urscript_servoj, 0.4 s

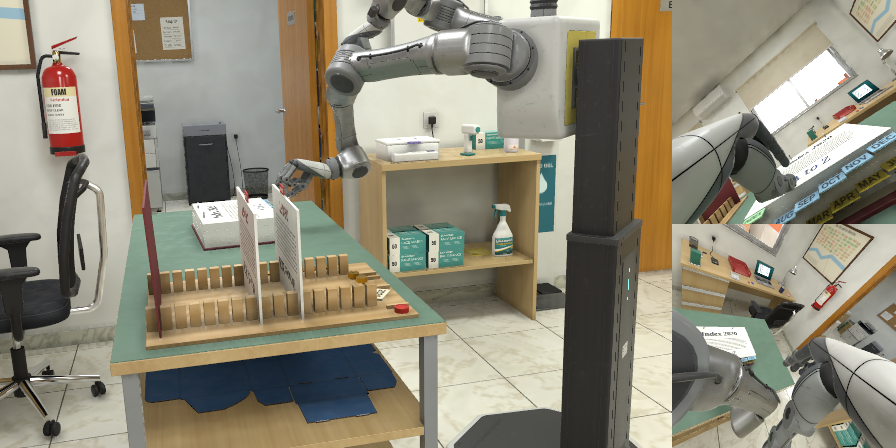R joints 102 32 -61 96 -111 99 -98, 557 74 1284, 0 0 -100, 100 0 0, 104, tips 9 -10 133, 25 112 135, 7 113 135, -11 113 131. L joints 88 18 -121 69 -138 100 -41, 729 218 963, 43 56 -71, -42 -58 -70, 5, tips 16 -36 134, 17 -65 135, 7 -48 77, -11 -43 71. Torso joints 829. Base. Camera -583 1764 1333, 57 -79 -23, -81 -58 -3
servoj([1.7744, 0.5531, -1.0682, 1.6781, -1.9328, 1.7323, -1.7144]) # right
rq_move(0) # right
set_thumb([0.009, -0.010, 0.133]) # right
set_index([0.025, 0.112, 0.135]) # right
set_middle([0.007, 0.113, 0.135]) # right
set_ring([-0.011, 0.113, 0.131]) # right
servoj([1.5331, 0.3176, -2.1056, 1.2012, -2.4075, 1.7473, -0.7069]) # left
rq_move(244) # left
set_thumb([0.016, -0.036, 0.134]) # left
set_index([0.017, -0.065, 0.135]) # left
set_middle([0.007, -0.048, 0.077]) # left
set_ring([-0.011, -0.043, 0.071]) # left
set_torso([0.829])
set_base([0.000, 0.000, 0.0000])

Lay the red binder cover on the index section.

servoj([1.7733, 0.5531, -1.0691, 1.6800, -1.9341, 1.7320, -1.7128]) # right
servoj([1.6231, 0.6186, -2.0738, 1.4546, -2.3086, 1.6663, -0.6944]) # left
rq_move(243) # left
set_thumb([0.016, -0.035, 0.134]) # left
set_middle([0.007, -0.047, 0.080]) # left
set_ring([-0.011, -0.044, 0.071]) # left
set_torso([0.830])
set_base([0.000, 0.000, -0.0001])
